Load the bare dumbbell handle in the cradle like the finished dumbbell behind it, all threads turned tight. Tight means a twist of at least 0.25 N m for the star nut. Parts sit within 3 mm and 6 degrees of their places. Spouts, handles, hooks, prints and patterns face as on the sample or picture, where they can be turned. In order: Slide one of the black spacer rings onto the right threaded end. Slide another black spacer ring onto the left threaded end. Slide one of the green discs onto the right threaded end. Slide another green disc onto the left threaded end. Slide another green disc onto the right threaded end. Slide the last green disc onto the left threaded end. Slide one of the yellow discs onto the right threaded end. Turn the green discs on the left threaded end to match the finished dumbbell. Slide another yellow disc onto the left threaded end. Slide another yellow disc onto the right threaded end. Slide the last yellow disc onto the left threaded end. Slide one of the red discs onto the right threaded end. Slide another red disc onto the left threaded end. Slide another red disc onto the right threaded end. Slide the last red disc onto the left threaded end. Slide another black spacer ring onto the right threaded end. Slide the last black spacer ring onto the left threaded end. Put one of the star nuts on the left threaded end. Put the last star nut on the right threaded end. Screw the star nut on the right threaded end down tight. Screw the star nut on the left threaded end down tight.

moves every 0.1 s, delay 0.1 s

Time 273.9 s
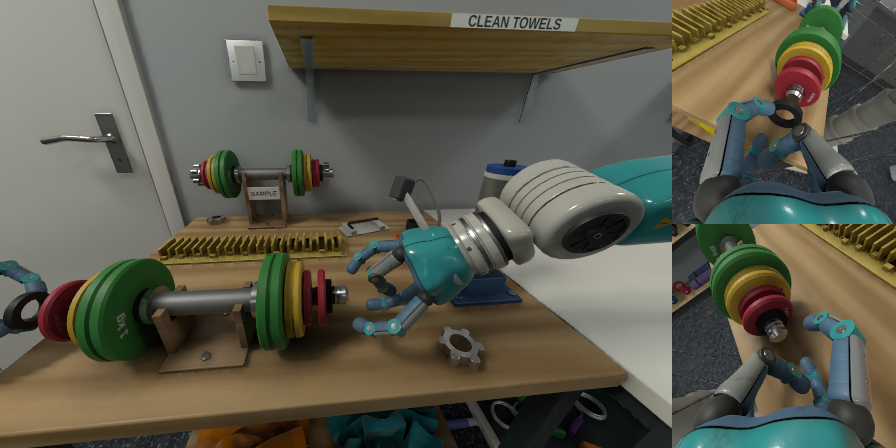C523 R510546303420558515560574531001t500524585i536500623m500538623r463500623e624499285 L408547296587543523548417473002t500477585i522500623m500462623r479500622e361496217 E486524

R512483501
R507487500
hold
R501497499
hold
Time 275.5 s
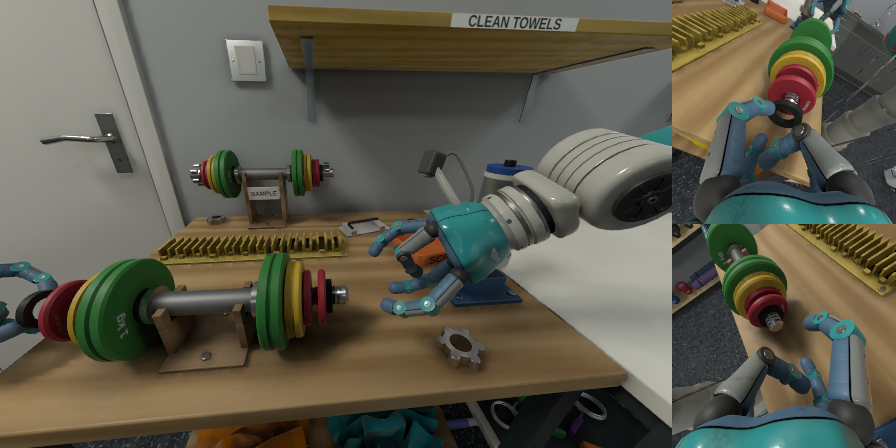C523 R515540304420558515560574531001t500524585i536500623m500538623r463500623e627493284 L412547296592533521538412472002t500477585i522500623m500462623r479500622e363501219 E486524

L505499500
L506498500
L506498500
L505499500
L505499500
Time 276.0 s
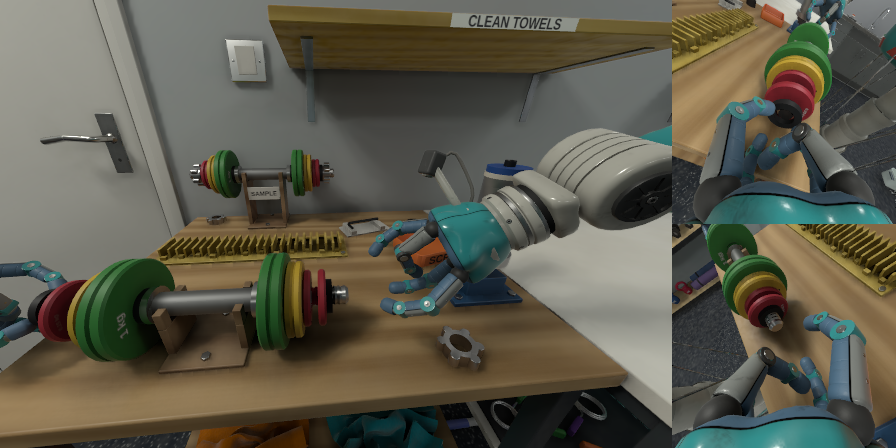C523 R515540304420558515560574531001t500524585i536500623m500538623r463500623e627493284 L414547297593532520537411472002t500477585i522500623m500462623r479500622e363502219 E486524

L506498500
L506498501
L504498501i491500497
hold
hold
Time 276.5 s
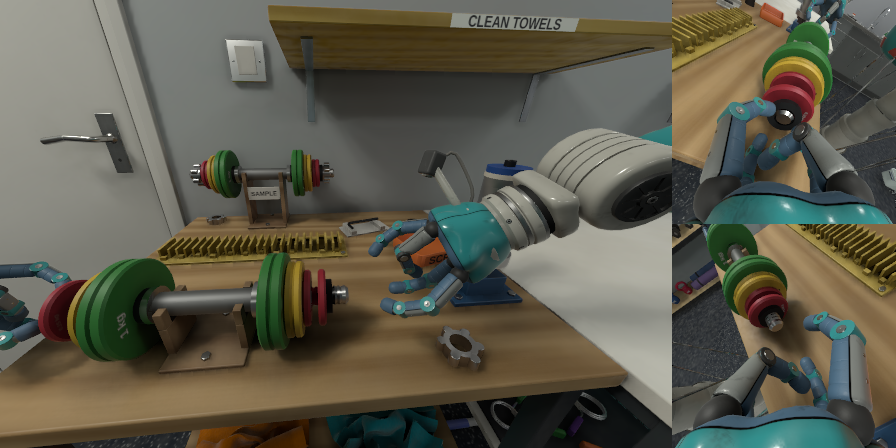C523 R515540304420558515560574531001t500524585i536500623m500538623r463500623e627493284 L417547297593532520537412472002t500477585i521500623m500462623r479500622e364502219 E486524

hold
L505498500501500499500
L509499501
L512499501
L511499500
